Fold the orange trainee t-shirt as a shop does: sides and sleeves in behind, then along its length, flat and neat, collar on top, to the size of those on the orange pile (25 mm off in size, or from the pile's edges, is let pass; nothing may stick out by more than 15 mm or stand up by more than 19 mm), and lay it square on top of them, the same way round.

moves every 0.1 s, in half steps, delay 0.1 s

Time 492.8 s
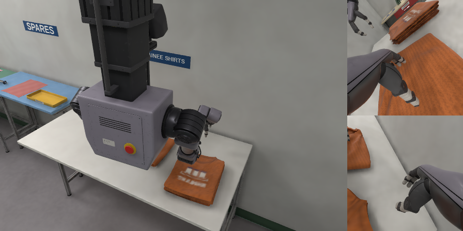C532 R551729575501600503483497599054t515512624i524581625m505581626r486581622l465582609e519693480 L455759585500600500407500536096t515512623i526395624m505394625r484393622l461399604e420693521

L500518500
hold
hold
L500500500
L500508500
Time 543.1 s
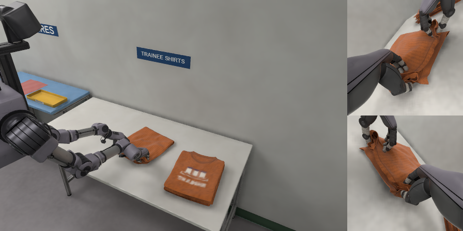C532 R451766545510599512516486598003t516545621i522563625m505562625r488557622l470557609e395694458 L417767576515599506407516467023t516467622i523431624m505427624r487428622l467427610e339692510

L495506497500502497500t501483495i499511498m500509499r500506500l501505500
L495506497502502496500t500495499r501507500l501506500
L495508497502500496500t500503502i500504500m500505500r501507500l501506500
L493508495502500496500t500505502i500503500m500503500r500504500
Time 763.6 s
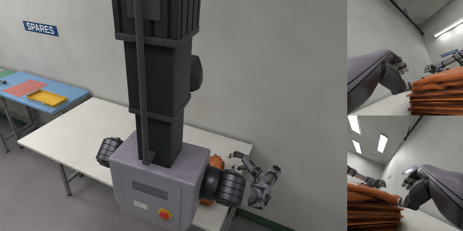C532 R585744523418537544481411541035t515522625i523572625m505572625r487572622l467573610e591715434 L507743554589538475457589484033t515477624i523429625m505429625r487428622l467428610e439716494

R483494494519494484500t500496500i500504500m500504500r500504500l499504500 L505494485525506497500t500504500i500496500m500496500r500496500l499496500
R484496493519494484500t500494500i501506500m500506500r499506500l499506500 L506494487523504497500t500506500i501494500m500494500r499494500l499494500
R490498496t500494500 L503496492514504499500t500507500i501494500m500494500l499494500
hold
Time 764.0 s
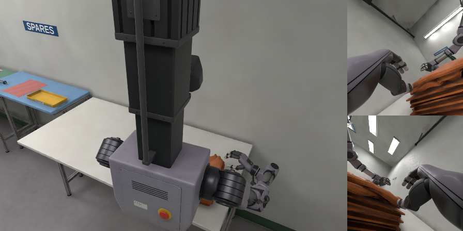C532 R581743522421541546469409527045t515517625i523577625m505577625r486577622l465578610e590716432 L508742552589541479458591502044t515482624i523423626m505423625r487423622l466423610e439717493

R501498502500500500500
R501498502 Lr500499500
R500498500 L500498500500498500500
R501490497499502496500 L499488498502496506500
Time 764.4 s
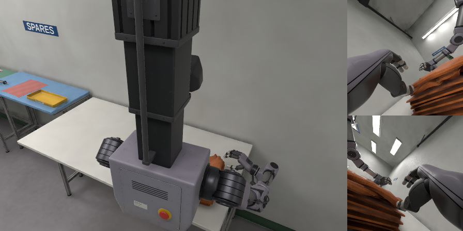C532 R581743522421541546468409527050t515515625i523579625m505579625r486579622l465580610e590716432 L508742551589541479459591503050t515486624i523421625m505421626r486421622l465421610e439717493

R500478494494506491500 L498478494502494510500
R499472492494508490500 L497472493501494513500
R499470492494508490500 L497470493502494510500
R500468494494506491500 L498470494502492510500
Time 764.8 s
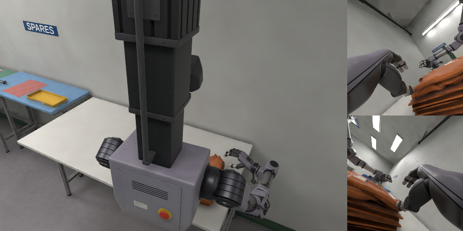C532 R581739521426548548464412532050t515515625i523579625m505579625r486579622l465580610e589722423 L507737550586548482452588502050t515486624i523421625m505421626r486420622l465421610e434722486

R500470494494506491500 L498472494503492512500
R496476491494506491500 L498476490503494512500
R492478486494506490500 L499478486502494510500
R488486481494506490500 L501486476503494512500
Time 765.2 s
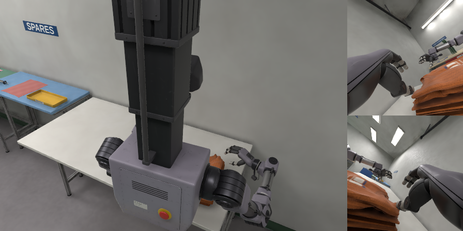C532 R581733519432555548459417538050t515515625i523579625m505579625r486579622l465580610e590724416 L507731549582555488444583501050t515486624i523421625m505421626r486420622l465421610e429725481

R482492477491506488500 L502494467501494514500
R478498472490506487500 L502500462502494516500
R476500471490506487500 L502502461502494516500
R476502471490506487500 L503504460502496516500
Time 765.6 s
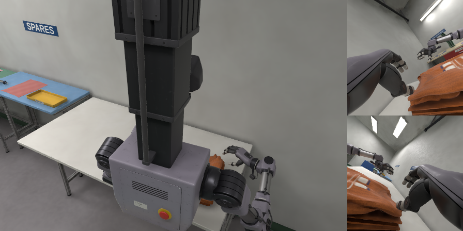C532 R577732514440565547454424545050t515515625i523579625m505579625r486579622l465580610e588728407 L507731542576565493435576499050t515486624i523421625m505421626r486420622l465421610e426729473

R476502471490506487500 L505504459502496516500
R475504469490504487500 L505504457502494516500
R475504469490504487500 L504504455502494516500
R475504469490506487500 L503504458502496516500
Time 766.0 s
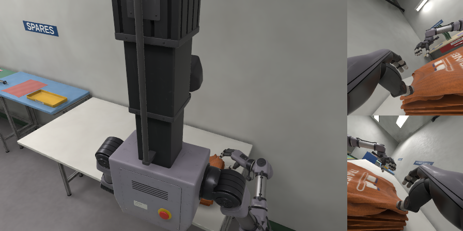C532 R572733507449574544448432552050t515515625i523579625m505579625r486579622l465580610e584731400 L507732533567574497426567498050t515486624i523421625m505421626r486420622l465421610e426733464

R475502469490506487500 L505504459500496517500
R475504469489504487500 L505504459500494517500
R475504469489504487500 L505504457502494516500
R473504470490504487500 L505506457502496516500
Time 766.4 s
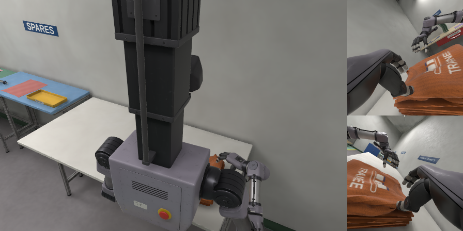C532 R567734500459582540444442560050t515515625i523579625m505580625r486579622l465580610e578734395 L508733524558582500418558495050t515486624i523421625m505421626r486420622l465421610e431737455

R474504472490504487500 L503506460502496516500
R476502471490506487500 L503504460503494518500
R478502472490506487500 L504504462500494517500
R486502482 L503502475500498511500
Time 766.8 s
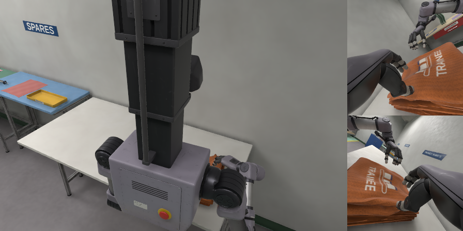C532 R562734494468588536442452566050t515515625i523579625m505580625r486579622l465580610e568737393 L508734516547588504412547492050t515486624i523421625m505421625r486420622l465421610e443739445

R494500496497500497500 L501500491
hold
hold
Li500499500
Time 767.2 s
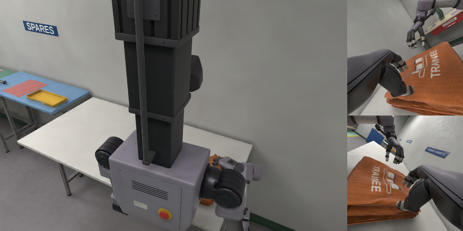C532 R561735492471590534441456567050t515515625i523579625m505580625r486579622l465580610e566738393 L508735514544590504411544492050t515486624i523421625m505421625r486420622l465421610e445739444

Lt515494501i501489500m500495501r500499500
Lt542471493i503468494m500482502r499489501l499496499
Lt553449477i505453485m500449493r497467497l497488497
Lt537433460i505450474m500442484r495450486l494470488
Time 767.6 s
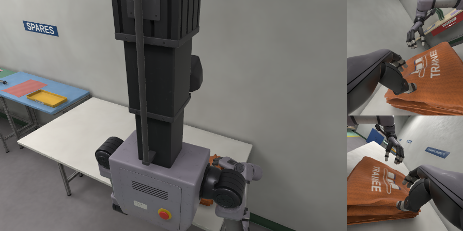C532 R561735492471590534441456567050t515515625i523579625m505580625r486579622l465580610e566738393 L508735513544590504411544492052t544472623i525400623m505409628r486414623l465418609e445739444

Lt503436456i504467478m500453480r496455482l492465481
Lt484457471m500477485r497467478l494473481
Lt486481488i501495494m500489491r498486489l497487487
Lt495496497i500498497m500493493r499493493l499494493
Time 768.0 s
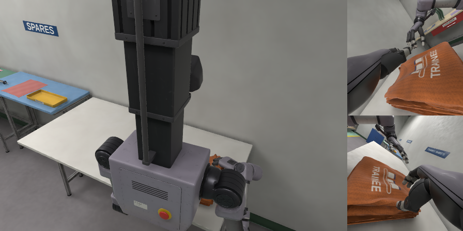C532 R561735492471590534441456567050t515515625i523579625m505580625r486579622l465580610e566738393 L508735513544590504411544492030t562400576i530359599m505353608r480360602l457382591e445739444

Lt496497499r500497497l499496495
Rt516506500i501511500m500504501r500501500
Rt542529493i503532495m500520502r499511501l499504499
Rt553551477i505547485m500543497r497533497l497516495
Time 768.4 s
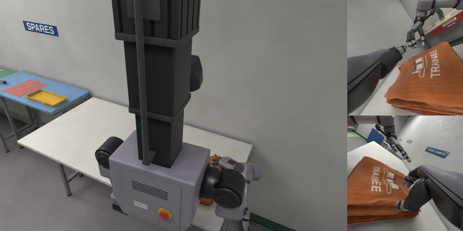C532 R561735492471590534441456567052t524517625i524585626m505582626r486580622l465580610e566738393 L508735513544590504411544492030t557397575i530357597m505347602r480355598l456380588e445739444

Rt537567460i505546478m500561482r495551487l494527489
Rt502564457i503529481r495549478l493533481
Rt484542471i502513489m500525484r497531480l495524483
Rt486519488i501506493m500510491l497515487
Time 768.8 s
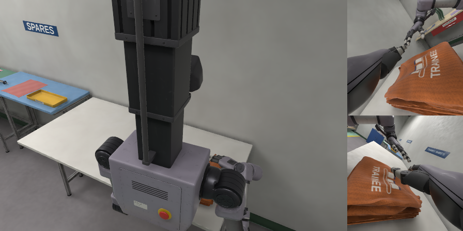C532 R561735492471590534441456567034t569592582i529637604m505644611r481635607l458612595e566738393 L508735513544590504411544492029t556396575i530357597m505347602r480355597l456380588e445739444

Rt492506497i501506494m500508492r499506494l498507493
R500504500t496503498 L500504500
R500520500 L500520500
R500536500 L500538500
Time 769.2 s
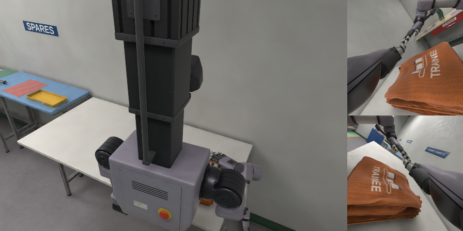C532 R561736492471590534441456567030t556603575i530643597m505653602r480645598l456622586e566738393 L508735514544590504411544492029t556396575i530357597m505347602r480355597l456380588e444740443

R499546498 L500546500
R499548498 L500548500
R500546500 L498548501
R500544500 L498548501
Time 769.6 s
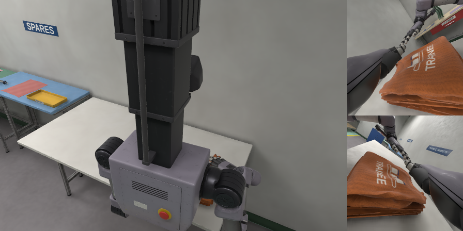C532 R561745492471590534441456567029t555604574i530643597m505653602r480645598l456622586e563739390 L508746513544590504411544492029t556396575i530357597m505347602r480355597l456380588e443740440

R500546500 L500548500
R500546500 L499548498
R502544499 L499546498
R500544500 L498544501
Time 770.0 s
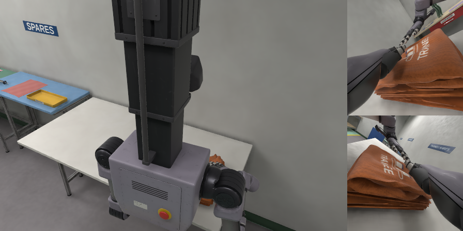C532 R561755492471590534441455567029t555604574i530643597m505653602r480645598l456622586e560739389 L508756513544590504411544492029t556396575i530357597m505347602r480355597l456380588e442740437

R500528500500502500500 L500528500
L500510500
hold
hold
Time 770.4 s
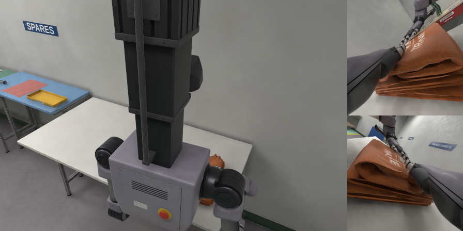C532 R561760492471590534442455568029t555604574i530643597m505653602r480645598l456622586e559739388 L508761513544590504411544492029t556396575i530357597m505347602r480355597l456380588e441740437

L500500500
R500504500 L500506500
R500508500 L500512500
R500506500 L500514500
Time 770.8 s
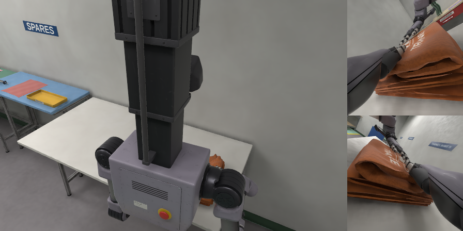C532 R561761492471590534442455568029t555604574i530643597m505653602r480645598l456622586e559739388 L508762513544590504411544492029t556396575i530357597m505347602r480355597l456380588e441740436

R500506500 L498514501
R500506500 L498514501
R500506500 L500514500
R500506500 L500514500
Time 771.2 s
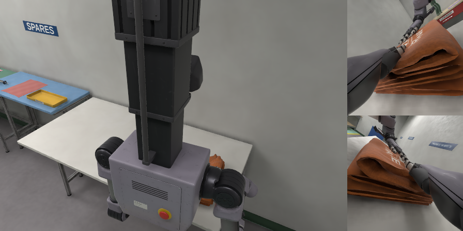C532 R561762492471590534442455568029t555604574i530643597m505653602r480645598l456622586e559739388 L508765514544590504411544492029t556396575i530357597m505347602r480355597l456380588e441740436

R502506499 L500514500
R500506500 L499512498l499497496
R499506498 L499512498i500500501l499497495
R499506498 L500510500l499497495
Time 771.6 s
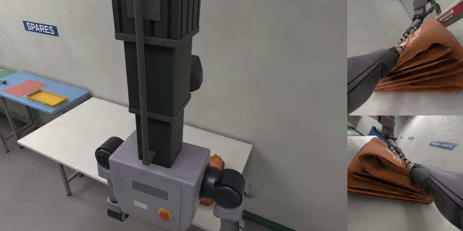C532 R561763492471589534442455568029t555604574i530644597m505653602r480645598l456622586e559739388 L508767513544589504411545492030t555396575i530356596m505347602r480355597l456379587e441740436

R500506500 L500508500r500501501l500499497
R500506500 L500508500l500499497
R500506500 L497510499i500501501l500499496
R499506498 L497512499l500498495
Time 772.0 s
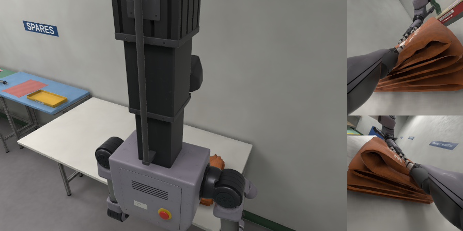C532 R561764492471590534442455568030t555604574i530644597m505654602r480645598l456622585e559739388 L508768514545589504411545492030t555396575i530356596m505346601r480355597l456377585e440740436

R499506498 Lt500500499l499497493
R499506498 L499510498i500503503l500499496
R500506500 L499512498l499497495
R500506500 L499512498m500501502r500501502l500501503
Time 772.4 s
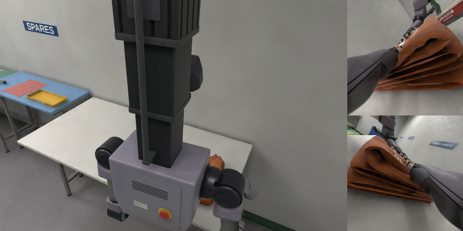C532 R561766492471589534442455568030t555604574i530644597m505654601r480645598l456622585e559739388 L508768514545589504411545492030t554396574i530356596m505346601r480355597l455375579e440740436

R499506498i500499500m500499501 Lt502501501i500503503l500502505
L497512497m500502503
Lt502501501
Ri500499501 Li500503504m500501501r500501501l501502504
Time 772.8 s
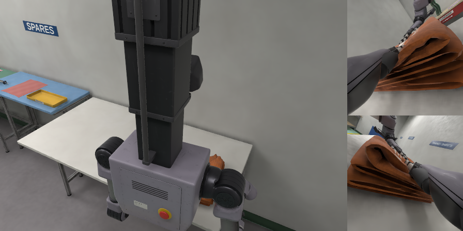C532 R561766492471589534442455568030t555604574i530644596m505654601r480645597l456622585e559739387 L508768514545589504411546492030t555396574i530356596m505345601r480355597l455376583e440740436

Rm500499502 Ll501503504
Rl500499500 Li499504504m500501501l501503504
Ri500498502m500498502 Lm500503503r500502502l501503503
L499512496499500503500
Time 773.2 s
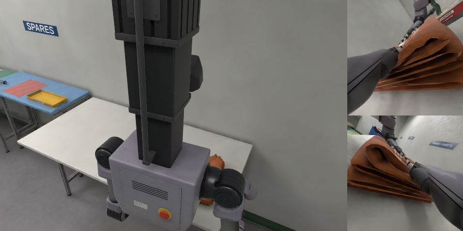C532 R561766492471589534442455568030t555604574i530644596m505654602r480645597l456622585e559739387 L508768514545589504411546492030t556396574i530357596m505346601r480355597l456378585e440740436

Rm500498502 Li500503504m500503503
Ri500499502 Lr500502501
hold
hold
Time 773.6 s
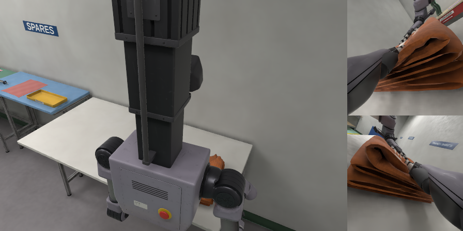C532 R561766492471589534442455568029t555604574i530643597m505654602r480645597l456622585e559739387 L508768514546589504412546492029t556396574i530357597m505347602r480356597l456378585e440740436

Ll500501502
hold
Rm500498502 Lr500501502
hold
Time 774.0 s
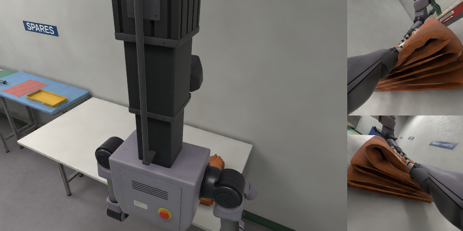C532 R561766492471589534442455568029t555604574i530643597m505653602r480645597l456622585e559739387 L508768514546589504412546492029t556396574i530357597m505347602r480356597l456378586e440740436

Rl500500501
Ll500501501
hold
Lr500501501l500501500
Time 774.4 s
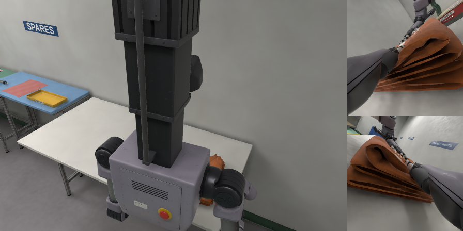C532 R561766492471589534442455568029t555604574i530643597m505653602r480645597l456622586e559739387 L508768514546589504412546492029t556396574i530357597m505347602r480356598l456378586e440740436

hold
R501506497 L497514497
R501510497 L497516497m500502502
R499510498
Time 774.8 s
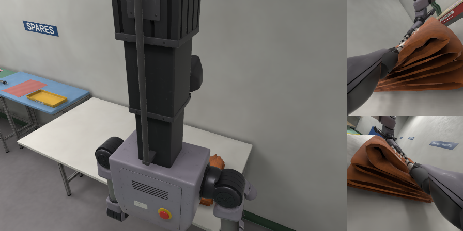C532 R561766492471589535442455567029t555604574i530643597m505654602r480645597l456622586e559739387 L508768514546589504412546492029t556396574i530357597m505347602r480355597l456378584e440740436

R499510496 L497516497
R499512496 L497518497
Ll500501502
R499508498l500500499
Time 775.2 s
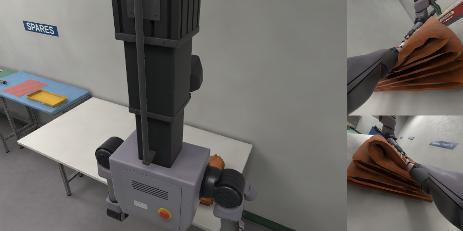C532 R561768492471589535442454567029t555604574i530644597m505653602r480645597l456622586e559739387 L508768514546589504412546492029t556396574i530357597m505347602r480355597l456377584e440740436

R500510496t501499500r500499500
R500512496 Ll501502502
R500512496i500498502
R500512496r500499501l500500501
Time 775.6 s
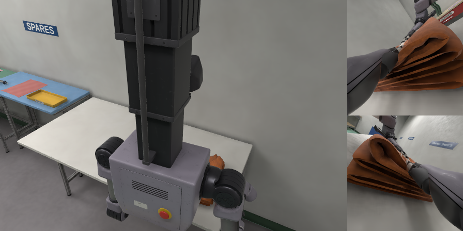C532 R561768492470589535442454567030t555604574i530644596m505654601r480645596l456622584e559739387 L508768514546589504412546492029t556396574i530357597m505347602r480355597l456378585e440740436

Rt501500501i500497503 Lr500501502
R500512496t502500501r500499502 Li499504503
Ri499496504m500498503l500499502 Lt500501500m500502503l501502502
hold
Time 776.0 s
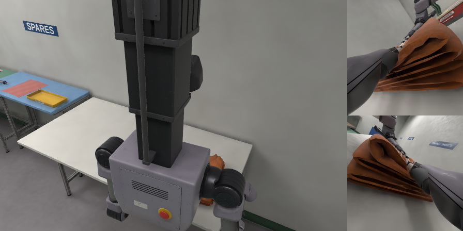C532 R561768492470589535442454567031t557603574i530644595m505654601r480645597l456623584e559739387 L508768514546589504412546492029t555396574i530357596m505346601r480355598l456378585e440740436

Lt500501500r500501501
Rt494502500m500497503r500498502 Lt499500500i499504505
Rt499501500i499496505m500497503 Lt497499500l500501502
Rt498501500 Lt496498501
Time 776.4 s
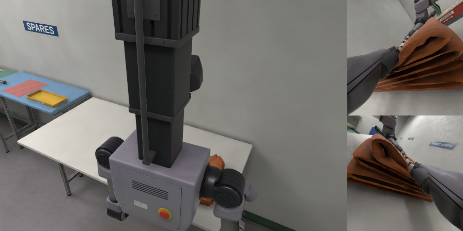C532 R561768492470589536442454567030t555604574i530644596m505654602r480645597l456623585e559739387 L508768514546589504412546493029t552396574i530357597m505346602r480355597l456378585e440740436

Rt501499500 Li499503504
Rm500497503r500499502l500499500 Lt499500500r500502501
Rt503499500
Ri499496505
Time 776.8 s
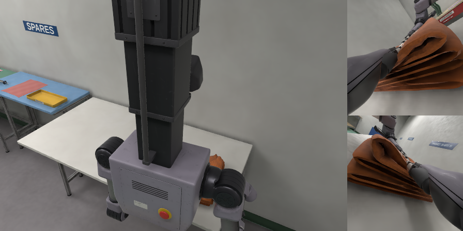C532 R561768493470589535442454567030t554604574i530644596m505653602r480645597l456622585e559739387 L508768514546589504412547492028t551395574i530357597m505346602r480355597l456378585e440740436

Rt503499500 Lt501501500
Lt501500500r500501502l501502502
R500510494r500499501 L496514495t499500501m500503503
R498500494495500498500i499495505 L496504495
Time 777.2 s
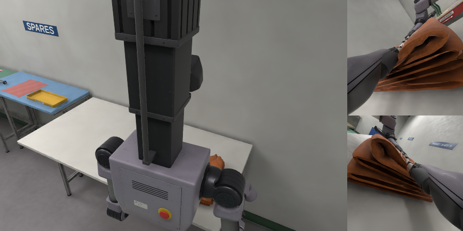C532 R561768492470588535442453567030t555604574i530644597m505653602r480645598l456622585e559739387 L508768514546589504412546493028t551395574i530357597m505347602r480355597l456378585e440740436

R498490494t503499500 L496494495t500501500i499504504m500503502
R498482494r500498501l500499501 L498486494t501500500
R499476496497500497500i500498502r500499500l500500501 L499480496500500504500t501500500
R499474498t498501500m500501500r500501499 L499476498t501500500i500501501m500499500r500500499
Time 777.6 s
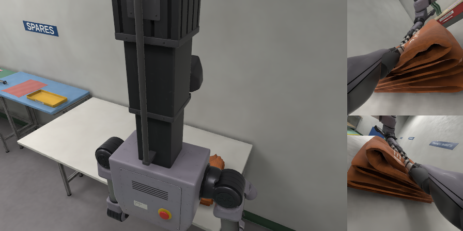C532 R561765491471590533441456568028t558603574i530639601m505651604r480643599l456622585e559739388 L508765513544590504411544492025t551395575i530360600m505349604r480356599l456380587e441740436

R498474501i500502498m500502498 L500474500t503500500i500499500m500499499r500499499l500499499
R500474500497500499500i500503496 L500474500499500503500t504501500i500497497m500498498l500498498
R500474500i500503496m500502497 L500472500
R500474500t501500500i500502498m500503497 L502474499
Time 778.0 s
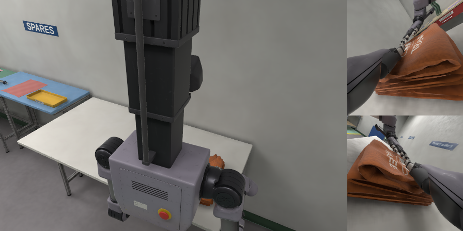C532 R561759491471590532441457568028t556604574i530642598m505651606r480645598l456622586e559739388 L507759513543590503410543492028t555396575i530358598m505347602r480355597l456378585e442740437

R498478501 L500478500
R498488501 L499488498i500499499
R500496500t499500500m500502498 L500496500
Rm500501499
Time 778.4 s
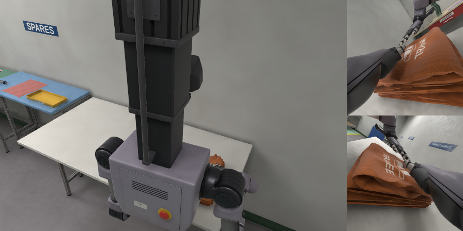C532 R561755492471590532441457568031t558603574i530643597m505654601r480645598l456622586e560739389 L507756513543590503410543492029t555396575i530357597m505347602r480355598l456378585e442740437

Rm500501499
hold
Rt497501500
R498502501t500501500
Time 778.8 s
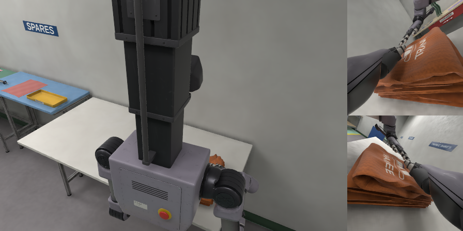C532 R561755491471590532441457568030t556604574i530643597m505655600r480645598l456622586e560739389 L508756513543590503410543492029t555396575i530357597m505347602r480355598l456378585e442740437

Rt501500500
R500502500t501500500
hold
hold
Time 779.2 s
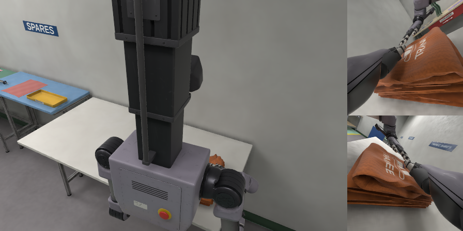C532 R561756491471590532441457568030t556604574i530643597m505655600r480645598l456622586e560739389 L508756513543590503410543492029t555396575i530357597m505347602r480355598l456378585e442740437

Rt499500500 L501500502
R497502499 L514494518501506504500
R497502497 L528486534500514506500
R500502500 L538482541500516506500
R500502500 L536482542500516506500
